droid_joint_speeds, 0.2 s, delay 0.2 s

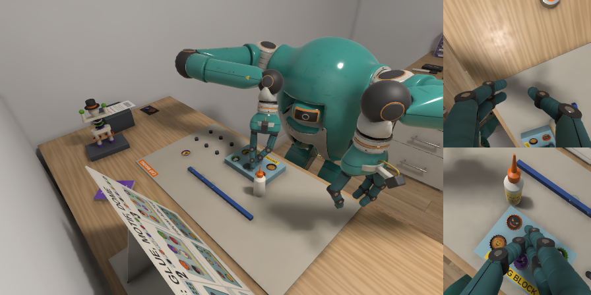R joints 119 42 -75 128 73 -84 163, 408 41 53, 36 21 -91, 64 -77 8, 0, tips 0 18 141, 12 21 157, -12 21 158. L joints 108 97 -63 118 -71 96 22, 428 319 117, 0 0 -100, 89 -45 0, 34, tips 0 26 146, 12 -25 147, -12 -25 147. Torso joints 381. Base. Camera 880 442 557, -51 -63 -59, -75 66 -5

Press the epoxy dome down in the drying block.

[0.00, 0.01, 0.00, 0.00, 0.00, 0.00, -0.01, 1.00, 0.000, 0.011, -0.011, 0.000, 0.000, 0.000, 0.000, 0.000, 0.000, 0.00, 0.00, 0.00, 0.00, 0.00, 0.00, 0.00, 0.73, 0.000, 0.000, 0.000, 0.000, 0.000, 0.000, 0.000, 0.000, 0.000, 0.000, 0.000, 0.000, 0.00]
